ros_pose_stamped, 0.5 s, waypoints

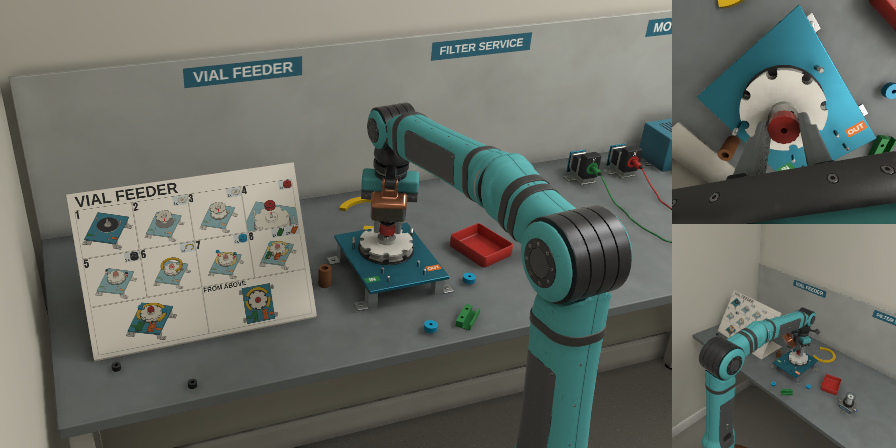R 572 -288 108, 0 0 -100, -84 -54 0, 32. Camera -206 934 1012, 51 -68 -53, -79 -61 2
pose: {position: {x: 0.5723, y: -0.2882, z: 0.1083}, orientation: {x: -0.877, y: 0.481, z: 0.002, w: 0.001}}
gripper: {position: 0.0322}

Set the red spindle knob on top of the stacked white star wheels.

pose: {position: {x: 0.5726, y: -0.2878, z: 0.1028}, orientation: {x: -0.827, y: 0.563, z: 0.002, w: 0.002}}
gripper: {position: 0.0231}
